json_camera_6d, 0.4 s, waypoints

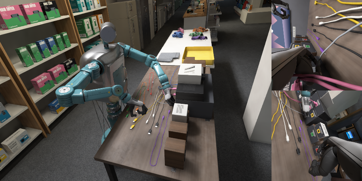R 23 164 1002, 16 95 27, 98 -18 5, 18, tips 17 24 106, 17 70 108, 6 43 74. L 307 111 1259, 67 72 18, 36 -53 77, 2, tips 18 -35 107, 19 -57 109, 7 -46 62. Base. Camera 830, -12 -84 -52
{"right": {"position": [0.023, 0.164, 1.002], "rotation": [-0.098, -0.253, 0.963, 0.983, -0.176, 0.054], "gripper": 0.018, "thumb": [0.017, 0.024, 0.106], "index": [0.017, 0.070, 0.108], "middle": [0.006, 0.043, 0.074]}, "left": {"position": [0.307, 0.111, 1.259], "rotation": [-0.656, 0.448, 0.608, 0.357, -0.526, 0.772], "gripper": 0.002, "thumb": [0.018, -0.035, 0.107], "index": [0.019, -0.057, 0.109], "middle": [0.007, -0.046, 0.062]}, "base": [0.000, 0.000, 0.000]}

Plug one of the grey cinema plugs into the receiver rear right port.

{"right": {"position": [0.023, 0.164, 1.002], "rotation": [-0.098, -0.253, 0.963, 0.983, -0.176, 0.054], "gripper": 0.017, "thumb": [0.017, 0.024, 0.107], "index": [0.017, 0.069, 0.108], "middle": [0.006, 0.044, 0.074]}, "left": {"position": [0.313, 0.112, 1.257], "rotation": [-0.657, 0.445, 0.609, 0.357, -0.527, 0.771], "gripper": 0.000, "thumb": [0.022, -0.063, 0.085], "index": [0.025, -0.030, 0.086], "middle": [0.007, -0.045, 0.062]}, "base": [0.000, 0.000, 0.000]}
